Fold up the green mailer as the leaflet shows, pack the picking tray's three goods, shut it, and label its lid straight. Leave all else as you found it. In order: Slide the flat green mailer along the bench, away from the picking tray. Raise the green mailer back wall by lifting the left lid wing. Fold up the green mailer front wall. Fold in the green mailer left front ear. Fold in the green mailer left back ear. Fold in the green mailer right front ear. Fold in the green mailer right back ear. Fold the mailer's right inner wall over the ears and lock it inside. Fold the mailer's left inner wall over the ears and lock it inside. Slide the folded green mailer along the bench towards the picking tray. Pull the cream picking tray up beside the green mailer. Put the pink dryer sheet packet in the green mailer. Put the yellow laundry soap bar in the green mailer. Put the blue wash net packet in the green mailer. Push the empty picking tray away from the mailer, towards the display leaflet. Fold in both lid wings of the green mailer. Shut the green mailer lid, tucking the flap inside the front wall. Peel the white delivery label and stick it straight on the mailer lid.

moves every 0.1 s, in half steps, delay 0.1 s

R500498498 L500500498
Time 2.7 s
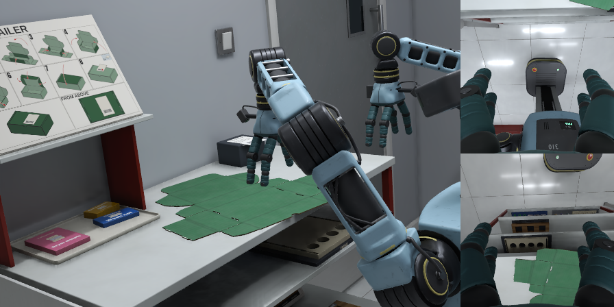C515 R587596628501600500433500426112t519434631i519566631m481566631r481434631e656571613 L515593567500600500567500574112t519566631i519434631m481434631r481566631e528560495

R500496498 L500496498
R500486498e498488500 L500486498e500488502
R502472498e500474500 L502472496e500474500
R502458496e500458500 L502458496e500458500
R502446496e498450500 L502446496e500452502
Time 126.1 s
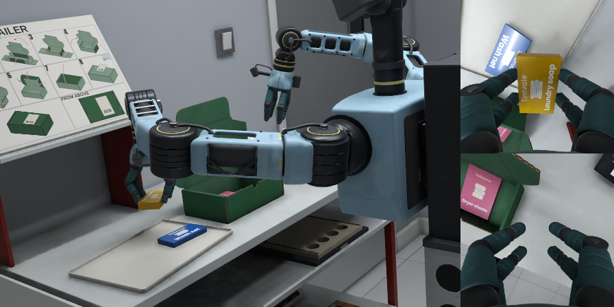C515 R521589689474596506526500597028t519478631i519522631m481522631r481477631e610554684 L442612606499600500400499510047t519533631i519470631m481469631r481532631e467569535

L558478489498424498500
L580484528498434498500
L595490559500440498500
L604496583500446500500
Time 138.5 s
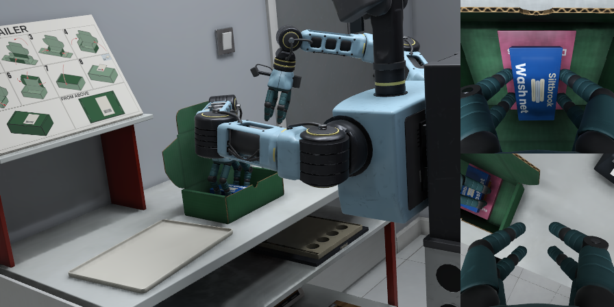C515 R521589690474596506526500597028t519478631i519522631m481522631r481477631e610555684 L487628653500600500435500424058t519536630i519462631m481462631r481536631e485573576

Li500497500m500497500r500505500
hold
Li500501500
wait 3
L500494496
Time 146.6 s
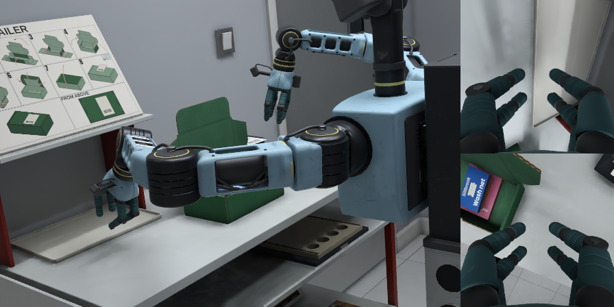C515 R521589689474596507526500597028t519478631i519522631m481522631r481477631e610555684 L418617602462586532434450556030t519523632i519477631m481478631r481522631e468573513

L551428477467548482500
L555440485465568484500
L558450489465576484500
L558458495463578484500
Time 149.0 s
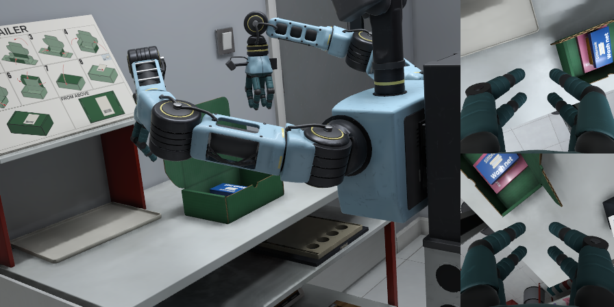C515 R511579689494600496472502596028t519478631i519522631m481522631r481477631e586549676 L447587616500597525589489544030t519523632i519477631m481477631r481522631e468560533

R469502516493452518500 L491516518559568509500
R471504516493452518500 L491518516559566509500
R471504516493452518500 L491518514561566509500
R473504515493452518500 L491518514561568509500
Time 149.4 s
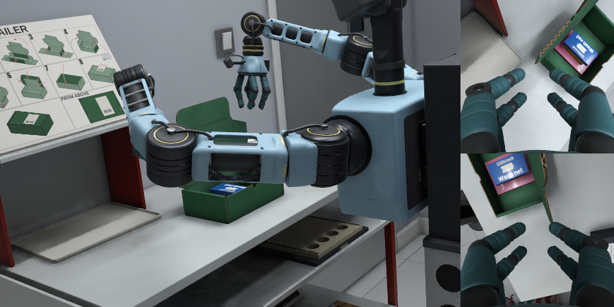C515 R504579692485598486442502581028t519478631i519522631m481522631r481477631e580552675 L446590622513581558599488493030t519523632i519477631m481477631r481522631e466572522

R475510513493456516500t500504500i500496500m500496500r500506499 L491520518557564509500t500494499i500505500m500504500r500495500
R478534503495470512500r500506499 L502532532540544506500
R482558491498484506500t500504500i500495500r500505500 L516542547t500494500i500505500m500504500r500495500
R487564487t500504500i500496500m500496500r500504500 L525542549t500495500i500505500m500504500r500495500
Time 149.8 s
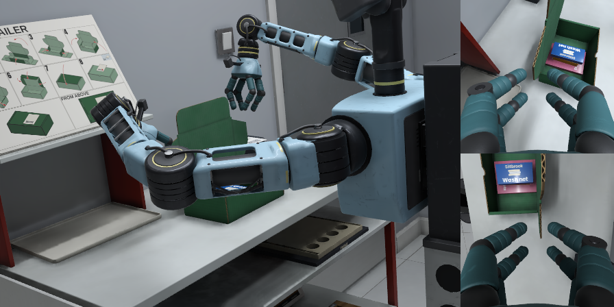C515 R499581693481596478425500566023t519481631i519520631m481520631r481481631e575554673 L445593625531563571592500460023t519519631i519480631m481480631r481519631e466579523

R493552486t500504500i500496500m500496500r500504500 L524532541t500496500i500505500m500504500r500495500
R497532490t500504500i500496500r500505500 L515520525500500500500t500495500i500505500m500504500r500495500
R500516492t500504500i500496500m500496500r500504500 L509510512t500495500i500505500m500504500r500495500
Rt500504500i500496500m500496500r500504500 Lt500495500i500505500m500504500r500495500
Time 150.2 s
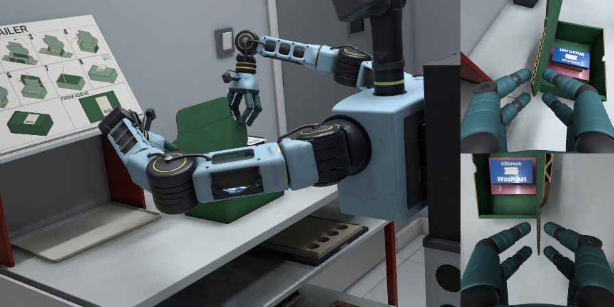C515 R497591691481596478423499564013t519486631i519515631m481516631r481486631e577559676 L448600633533561572591501458010t519512631i519486631m481485631r481513631e466582528

Rt500504500i500496500r500504500 Lt500495500i500505500m500504500r500495500
Rt500504500i500496500m500496500r500504500 Lt500495500i500505500m500504500r500495500
Rt500504500i500496500m500496500r500504500 Lt500501500i500505500m500499500r500495500
Rt500504500i500501500r500504500 L502500500i500502500r500496500
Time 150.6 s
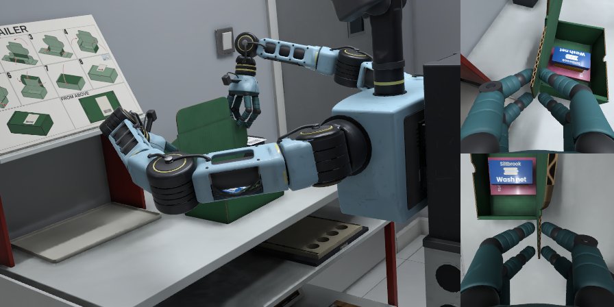C515 R497592691480596478423499564005t519490631i519512631m481512631r481490631e577559676 L449600633533561572591501458002t519508632i519491631m481487631r481508631e466582528

Rt500504500i500501500m500496500r500504500 Lt500489495i500514493m500515493r500487493
Rm500496500r500502500 Lt500478488i500526483m500529484r500474483
Rt500504498i500491497m500493497r500507497 Lt500472483i500535473m500537475r500467473
Rt500513492i500476487m500478487r500522487 Lt500474484m500535476r500469475
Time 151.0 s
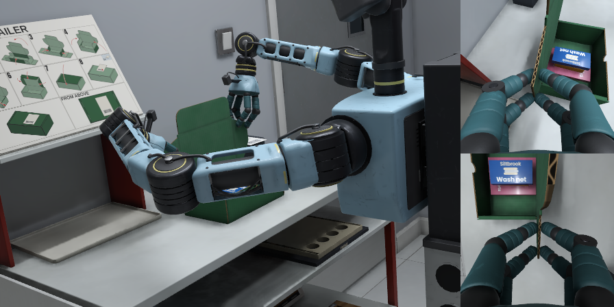C515 R497592691480596478423499564002t519494631i519512631m481510631r481493631e577559676 L449600633533561572591501457000t519507631i519493631m481489630r481503630e466582528

Rt500521486i500465476m500467476r500533475
Rt500522485i500464474m500465474r500535472
Ri500465475 Lr500470476
Rr500534474
hold
R506498498
hold
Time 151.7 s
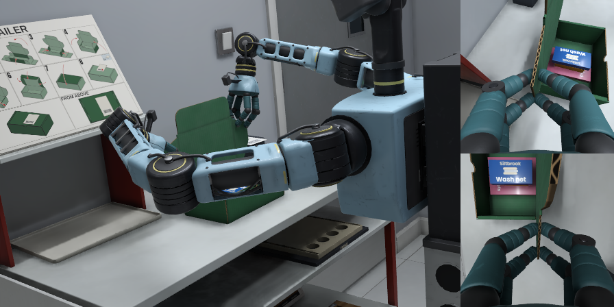C515 R497592691481596478423499564000t519496629i519509630m481507630r481495630e577559676 L449600634533562572590501457000t519506630i519494630m481490630r481502629e466582528

hold
hold
R510498493500524500500 L515498489500478500500
R515498485500546502500e547490522 L529500482500454502500
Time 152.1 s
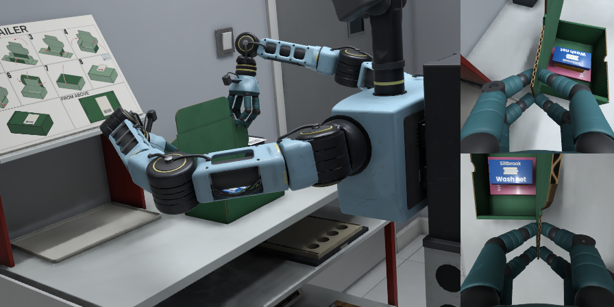C515 R497592691480596478423499564000t519496629i519509630m481507630r481495630e577559676 L449600634533562572590501457000t519506630i519494630m481490630r481502629e466582528

R519498479500564502500e559490525 L541500478502438502500
R519498477500568502500 L543500482502436500500
R515498479498570502500 L542500490502436498500
R511498479498568502500 L538502496502436498500
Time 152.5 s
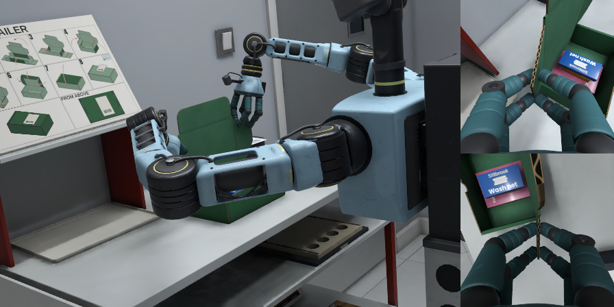C515 R499592688473596488452498588000t519496629i519508630m481507630r481495630e588557681 L454600631505562579600502492000t519506630i519494630m481490630r481502629e468579513

R509500478498568502500 L536502502502436498500
R507500476498568502500 L534502504502436498500
R503498476498568502500 L530502508504434500500t500476485i500534473r500471478
R501498476498568502500 L529502511504434502500
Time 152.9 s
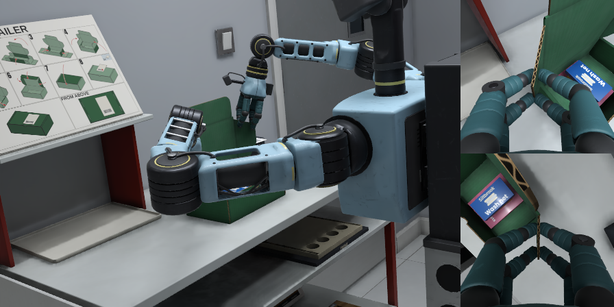C515 R501592684470595499491498600000t519495629i519508630m481507630r481495630e592555682 L460600631475561575595501530000t519506630i519494630m481490630r481502629e467577515

R501500476498568504500 L529502513506434502500
R501502474500570506500e502478492 L529504513506434504500
R502502470503568510500e501474490 L531506512510434507500
R504504468505566514500 L531508510513436511500
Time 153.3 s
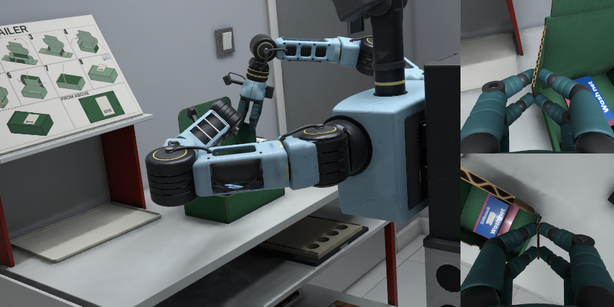C515 R500592680470595512533498595000t519495630i519507630m481507630r481495630e593551680 L464601632447558562577502564000t519507630i519494630m481490630r481502629e466577530

R510508465509560522500t500522486i500467477m500466474 L532514506519440517500e512502610
R516514463514554529500 L534520500523448525500e517492599
R528526461524540539500 L534530490530462537500e518482579
R538536460532526546500 L535538484532478544500e526458577
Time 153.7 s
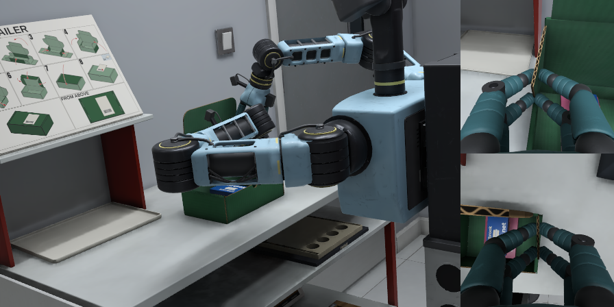C515 R501594676466590527561499579000t518495630i519507630m481507630r481495630e595549680 L468603633426548547554500584000t519507630i519494630m481490630r481502629e467577543

R544546460539512550500 L533546480535490550500e541418588
R542548462537504550500 L525546481533494550500e562402607
R529536471526500535500 L513530485522498537500e556428585
R515518483511498517500 L504512492511498519500e535468548
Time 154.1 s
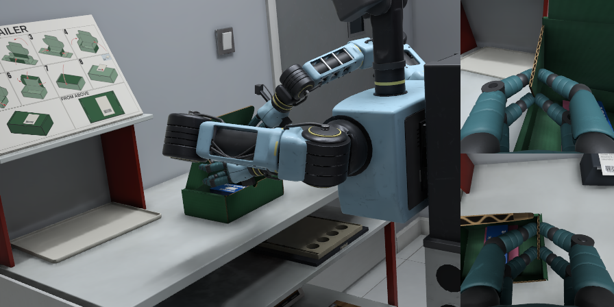C515 R509601669444565551569503572000t518495630i519507630m481507630r481495630e603550682 L474611630412511547547496588000t519506630i519493630m481490630r481502629e476563562

Li500535472
R498500494500500500500
R498500496
R500500498
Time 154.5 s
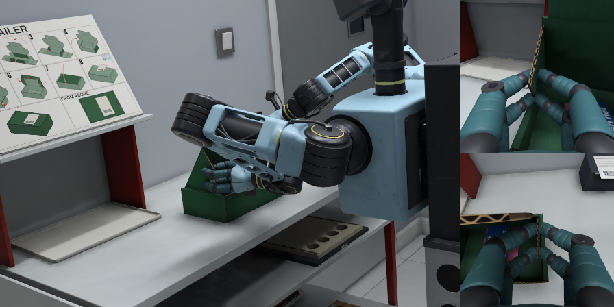C515 R509602668441561552568504573000t519495629i519508630m481507630r481495630e603551682 L474611630412506547547496588000t519506630i519493630m481490630r481502629e478562564

Rt500517491i500474484m500472482r500527482
R502498498t500506497i500490495m500490495r500510495
Rt500499500i500501500m500501500r500499500
R504496496t500497500i500503500m500503500r500497500
R506494494t500500499i500500499m500500499r500499500
